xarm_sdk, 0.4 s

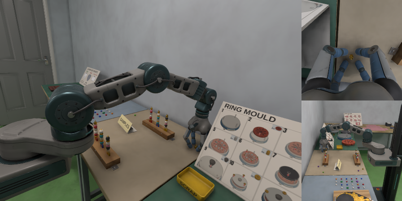R 683 -254 18, 0 0 -100, 58 82 0, 37, tips 0 -28 157, 28 0 158, 0 28 157, -28 0 158. Base. Camera 79 -560 442, 64 71 -31, 76 -65 7
arm.set_servo_cartesian([682.7, -253.6, 18.1, -179.9, 0.0, 144.8])
arm.set_gripper_position(196)
arm.move_thumb(0.0, -27.7, 157.2)
arm.move_index(27.9, 0.0, 157.7)
arm.move_middle(0.0, 28.3, 157.3)
arm.move_ring(-28.5, 0.0, 157.5)
base.move(0.0, 0.0, 0.0)

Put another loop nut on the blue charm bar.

arm.set_servo_cartesian([682.9, -253.5, 17.8, -180.0, 0.1, 144.8])
arm.set_gripper_position(169)
arm.move_thumb(0.0, -23.7, 157.2)
arm.move_index(22.8, 0.0, 157.6)
arm.move_middle(0.0, 23.3, 157.3)
arm.move_ring(-23.5, 0.0, 157.5)
base.move(0.0, 0.1, 0.0)
